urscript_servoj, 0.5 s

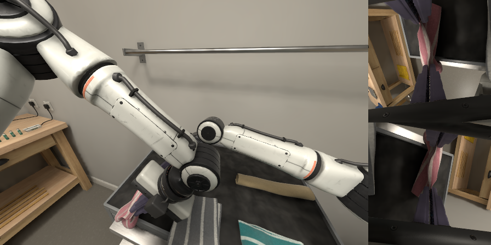R joints 84 7 -81 87 97 -61 -102, 414 189 1036, -9 63 -77, 6 78 62, 4. L joints 132 8 -125 122 120 -88 85, 304 196 1036, -2 62 -78, -7 -78 -62, 3. Torso joints 403. Base. Head 15 28. Camera 158 24 1400, 85 23 -47, 26 -97 0
servoj([1.4640, 0.1279, -1.4123, 1.5173, 1.6984, -1.0642, -1.7824]) # right
rq_move(247) # right
servoj([2.3020, 0.1430, -2.1874, 2.1263, 2.0958, -1.5406, 1.4893]) # left
rq_move(248) # left
set_torso([0.403])
set_base([0.000, 0.000, 0.0000])
set_head([0.2628, 0.4876])

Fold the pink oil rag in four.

servoj([1.4552, 0.1436, -1.4121, 1.5346, 1.6904, -1.0522, -1.7861]) # right
servoj([2.2958, 0.1230, -2.1877, 2.1208, 2.0958, -1.5404, 1.5033]) # left
rq_move(247) # left
set_base([0.000, 0.000, 0.0001])
